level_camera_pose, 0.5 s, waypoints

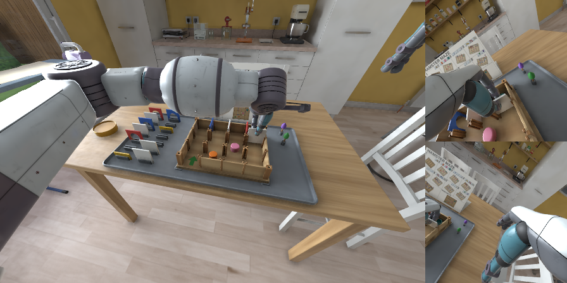R 449 109 345, 0 100 0, 21 0 98, 119, tips 21 -14 152, 30 130 154, 6 130 155. L 182 364 475, 1 100 7, -19 7 -98, 0, tips 21 -47 153, 30 -66 155, 6 -67 155. Base. Head 12 42. Camera 477, 0 67 74, 100 0 0
R612527336500600500521500598119t500500500i500500500m500500500 L546591369501600507481507402000t500500500i500500500m500500500 B500500500 E500500

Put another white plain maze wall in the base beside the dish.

L546596369502600507481507402002t500501500i500499500m500499500
